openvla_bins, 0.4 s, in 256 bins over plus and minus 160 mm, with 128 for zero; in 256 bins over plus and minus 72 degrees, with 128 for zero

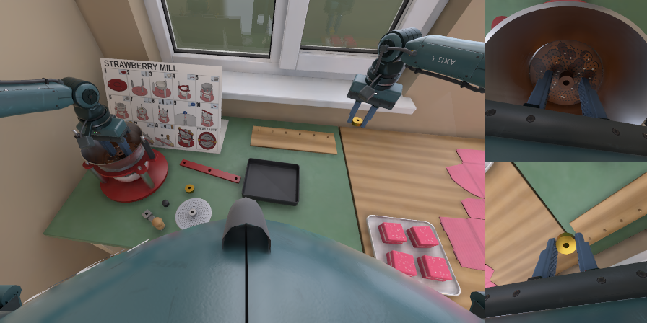R 336 -121 618, 1 61 79, -87 -39 31, 27. L -375 -29 648, -1 61 79, -99 -10 7, 40. Base. Head 1 53. Camera 620, 0 -61 -79

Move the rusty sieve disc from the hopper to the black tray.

128 128 128 128 128 128 48 128 129 130 128 128 128 93 128 128 128 128 128
